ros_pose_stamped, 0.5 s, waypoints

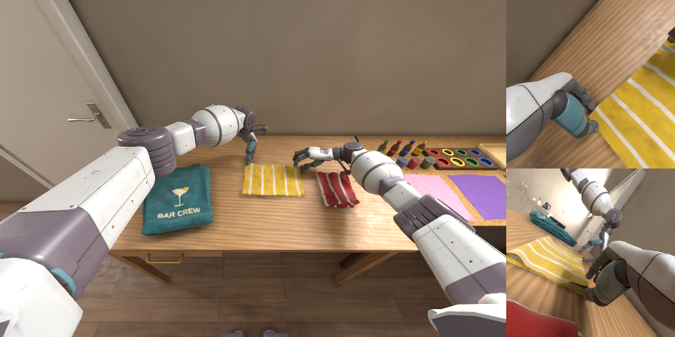R 758 -240 836, 15 56 -81, 14 80 58, 22, tips 22 37 153, 30 79 154, 6 79 154. L 785 24 838, -52 12 -85, -82 20 53, 27, tips 21 -35 153, 30 -81 154, 6 -82 154. Base. Head 0 49. Camera 105 1 1546, 66 0 -75, 0 -100 0
right_pose: {position: {x: 0.7577, y: -0.2401, z: 0.8365}, orientation: {x: 0.088, y: 0.948, z: 0.302, w: 0.052}}
right_gripper: {position: 0.0216}
right_thumb: {thumb_x: 0.0216, thumb_y: 0.0372, thumb_z: 0.1529}
right_index: {index_x: 0.0299, index_y: 0.0790, index_z: 0.1542}
right_middle: {middle_x: 0.0059, middle_y: 0.0794, middle_z: 0.1542}
left_pose: {position: {x: 0.7853, y: 0.0241, z: 0.8382}, orientation: {x: 0.595, y: -0.755, z: -0.216, w: 0.172}}
left_gripper: {position: 0.0265}
left_thumb: {thumb_x: 0.0215, thumb_y: -0.0346, thumb_z: 0.1534}
left_index: {index_x: 0.0296, index_y: -0.0814, index_z: 0.1545}
left_middle: {middle_x: 0.0056, middle_y: -0.0815, middle_z: 0.1543}
base: {forward: 0.0000, left: 0.0000, turn_left: 0.000}
head: {pan: 0.001, tilt: 0.848}

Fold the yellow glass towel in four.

right_pose: {position: {x: 0.7600, y: -0.2741, z: 0.8771}, orientation: {x: 0.086, y: 0.966, z: 0.238, w: 0.043}}
right_thumb: {thumb_x: 0.0215, thumb_y: 0.0367, thumb_z: 0.1533}
right_index: {index_x: 0.0300, index_y: 0.0794, index_z: 0.1540}
right_middle: {middle_x: 0.0059, middle_y: 0.0793, middle_z: 0.1542}
left_pose: {position: {x: 0.8185, y: 0.0217, z: 0.8716}, orientation: {x: 0.602, y: -0.761, z: -0.192, w: 0.150}}
left_thumb: {thumb_x: 0.0213, thumb_y: -0.0344, thumb_z: 0.1536}
left_index: {index_x: 0.0299, index_y: -0.0818, index_z: 0.1549}
left_middle: {middle_x: 0.0058, middle_y: -0.0820, middle_z: 0.1547}
base: {forward: 0.0000, left: -0.0001, turn_left: 0.000}
